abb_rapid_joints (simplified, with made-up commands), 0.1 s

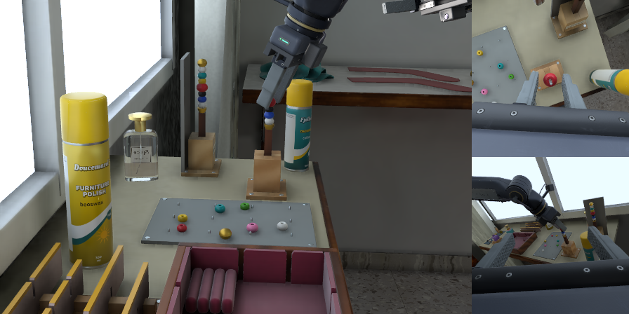R joints 76 -3 -6 140 64 93 39, 278 -302 310, 84 54 -7, 50 -82 -28, 110. L joints -20 59 31 81 114 -51 52, 528 -140 163, 37 -17 -91, -44 -90 0, 35. Torso joints 498. Camera 561 888 374, 2 -96 -29, -100 -3 2
T_ROB_R: MoveAbsJ [75.6,-3.0,-5.5,139.8,64.4,93.1,38.8], v10, fine, tool0;
T_ROB_R: g_MoveTo 110.0;
T_ROB_L: MoveAbsJ [-20.0,59.3,31.1,80.8,114.0,-51.4,51.7], v10, fine, tool0;
T_ROB_L: g_MoveTo 34.6;
Set_torso [498.0];

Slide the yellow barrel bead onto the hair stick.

T_ROB_L: MoveAbsJ [-19.4,57.6,30.1,86.3,112.3,-48.7,55.5], v300, fine, tool0;
